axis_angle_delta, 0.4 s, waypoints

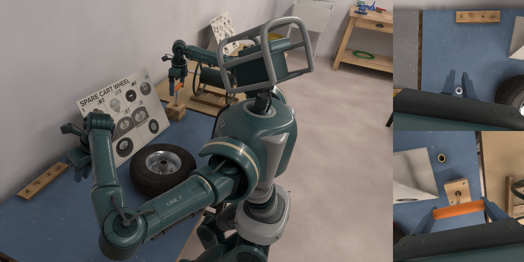R 497 -395 159, -1 -1 -100, 1 -100 1, 100. L 445 335 192, 32 9 -94, -16 -98 -14, 17. Base. Camera -83 836 844, 29 -78 -56, -91 -40 10

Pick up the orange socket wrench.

right position: 0.0 0.0 3.9; gripper: 9.0
base: 0.0 0.0 0.0
